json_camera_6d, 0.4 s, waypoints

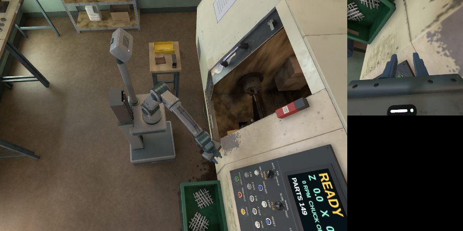R 266 263 1200, 49 62 61, 63 -74 25, 33. Base. Camera 1545, 1 -42 -91
{"arm": {"position": [0.266, 0.263, 1.200], "rotation": [-0.605, -0.261, 0.752, 0.629, -0.736, 0.251], "gripper": 0.033}, "base": [0.000, 0.000, 0.000]}

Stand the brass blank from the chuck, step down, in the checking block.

{"arm": {"position": [0.270, 0.137, 1.280], "rotation": [-0.556, -0.541, 0.631, 0.726, -0.686, 0.051], "gripper": 0.033}, "base": [0.000, 0.000, 0.000]}
